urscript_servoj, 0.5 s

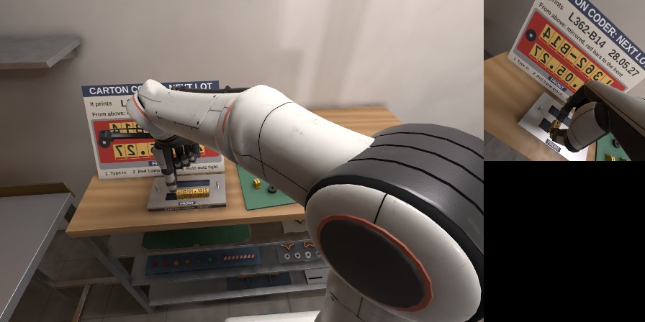R joints -38 3 105 -34 60 27, 503 312 83, -20 -2 -98, 98 7 -20, 9, tips 30 36 177, 30 73 175, 9 62 105, -14 57 94, -31 56 87. Torso joints 381. Base. Camera 24 152 593, 73 -5 -68, -7 -100 0
servoj([-0.6639, 0.0608, 1.8388, -0.5988, 1.0397, 0.4740])
rq_move(237)
set_thumb([0.030, 0.036, 0.177])
set_index([0.030, 0.073, 0.175])
set_middle([0.009, 0.062, 0.105])
set_ring([-0.014, 0.057, 0.094])
set_little([-0.031, 0.056, 0.087])
set_torso([0.381])
set_base([0.000, 0.000, 0.0000])

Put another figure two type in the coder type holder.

servoj([-0.6667, 0.0635, 1.8405, -0.5847, 1.0204, 0.4802])
rq_move(255)
set_thumb([0.031, 0.049, 0.175])
set_index([0.029, 0.060, 0.169])
set_middle([0.009, 0.061, 0.106])
set_little([-0.031, 0.055, 0.087])
set_base([0.000, 0.000, 0.0001])
